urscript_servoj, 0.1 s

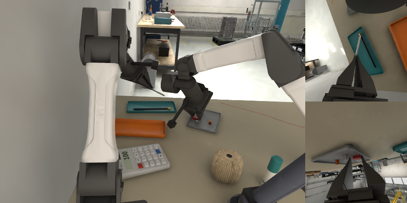R joints 47 45 69 75 132 102, 412 -39 17, 42 -54 -73, 78 62 -1, 29. L joints 7 36 70 56 60 51, 509 133 109, 22 -53 -82, -56 62 -55, 5. Camera -204 250 425, 87 -16 -47, -16 -99 3
servoj([0.8280, 0.7928, 1.1992, 1.3020, 2.3111, 1.7814]) # right
rq_move(156) # right
servoj([0.1140, 0.6204, 1.2229, 0.9709, 1.0461, 0.8824]) # left
rq_move(239) # left

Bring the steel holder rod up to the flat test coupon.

servoj([0.8370, 0.7928, 1.1997, 1.3020, 2.3121, 1.7820]) # right
rq_move(255) # left
